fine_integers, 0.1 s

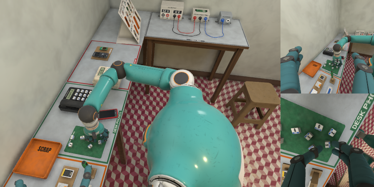R 414 21 43, -1 0 -100, -86 -51 1, 22, tips 0 -21 145, 12 19 146, -12 19 147. L 326 286 421, 57 -81 -17, -82 -55 -14, 126, tips 0 75 145, 12 -74 147, -12 -74 147. Base. Camera 103 334 879, 18 -61 -77, -96 -29 0
41375,2105,4271,27207,-15566,-71,2241,0,-2052,14537,1151,1888,14624,-1152,1910,14650,32591,28597,42124,17697,-10860,16081,12610,0,7515,14544,1152,-7410,14652,-1151,-7410,14652,0,0,0

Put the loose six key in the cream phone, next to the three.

41279,2076,3671,27208,-15565,-79,2260,0,-2101,14587,1152,1899,14619,-1152,1834,14640,32596,28587,42116,17698,-10860,16079,12610,0,7516,14544,1152,-7410,14652,-1152,-7410,14652,-5,-15,0
